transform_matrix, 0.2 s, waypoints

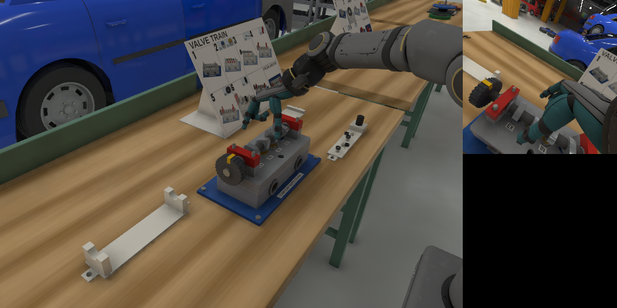R 566 -61 1005, -6 33 -94, 100 0 -7, 53, tips 13 -6 104, 13 83 106, 5 37 63. Base. Camera 228 527 1388, 48 -68 -56, -80 -59 3
matrix: 0.022 0.998 -0.062 0.566 0.943 0.000 0.332 -0.061 0.332 -0.065 -0.941 1.005; gripper: 0.053; thumb: 0.013 -0.006 0.104; index: 0.013 0.083 0.106; middle: 0.005 0.037 0.063
base: 0.000 0.000 0.000

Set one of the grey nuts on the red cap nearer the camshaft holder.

matrix: 0.057 0.997 -0.058 0.553 0.950 -0.037 0.309 -0.094 0.306 -0.073 -0.949 1.006; gripper: 0.037; thumb: 0.013 0.007 0.092; index: 0.013 0.073 0.095
